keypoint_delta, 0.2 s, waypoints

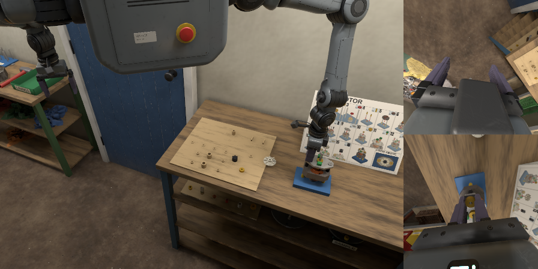R 429 846 832, 1 100 0, 36 0 93, 21. L -564 611 971, 0 100 0, 98 0 22, 94. Base. Camera 995, -1 66 76, 100 1 0

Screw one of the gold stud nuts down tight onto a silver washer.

R500500501491500515509500482 L500500500 B500500500
